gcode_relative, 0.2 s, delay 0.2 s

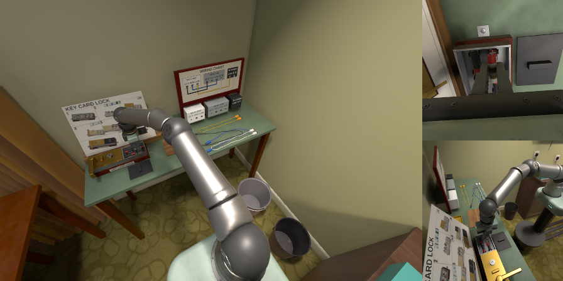R 726 195 860, 2 0 -100, -100 1 -2, 12. Camera 4 113 1531, 62 -32 -72, -47 -88 0

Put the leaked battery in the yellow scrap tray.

G91 G1 X12.2 Y-43.6 Z-2.9 A-0.5 B-3.7 C-2.2 S0.4
